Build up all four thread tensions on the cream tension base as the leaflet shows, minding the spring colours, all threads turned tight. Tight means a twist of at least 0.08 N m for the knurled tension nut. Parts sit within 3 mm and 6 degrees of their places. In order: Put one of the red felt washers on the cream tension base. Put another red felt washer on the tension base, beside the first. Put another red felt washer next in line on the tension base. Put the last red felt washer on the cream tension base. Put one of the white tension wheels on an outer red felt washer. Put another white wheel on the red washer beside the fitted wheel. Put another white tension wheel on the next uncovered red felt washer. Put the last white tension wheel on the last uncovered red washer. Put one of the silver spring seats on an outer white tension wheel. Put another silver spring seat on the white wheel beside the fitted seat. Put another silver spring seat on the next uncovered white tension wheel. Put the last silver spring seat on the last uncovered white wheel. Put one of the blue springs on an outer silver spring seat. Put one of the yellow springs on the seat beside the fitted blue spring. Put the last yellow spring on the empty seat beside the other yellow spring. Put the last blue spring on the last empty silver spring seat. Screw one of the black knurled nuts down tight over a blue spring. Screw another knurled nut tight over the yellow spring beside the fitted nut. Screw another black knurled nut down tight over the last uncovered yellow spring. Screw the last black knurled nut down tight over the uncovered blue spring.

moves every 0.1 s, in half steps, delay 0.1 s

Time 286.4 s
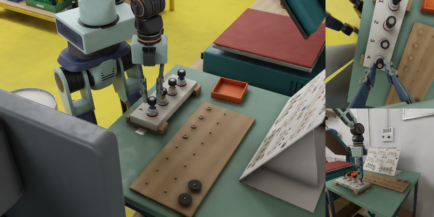C538 R489669483500600500599500487025e447539531

R500504500500622500500
R500504500502622500500
R500504500502620500500
R500504500500618502500
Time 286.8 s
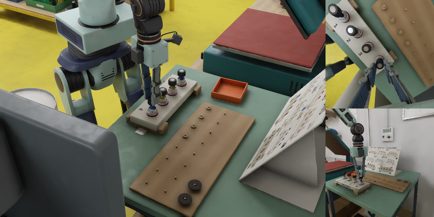C538 R489669483501600500550500413025e452538534

R502504500500622502500
R500504500502620500500
R500504498500620500500
R500504498500620500500
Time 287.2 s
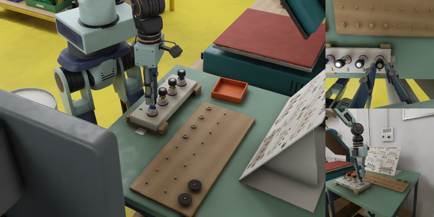C538 R489669483500600500464500407025e458538537

R500504498500622500500
R500504498500620500500
R500504498500618500500
R500504498500618500500
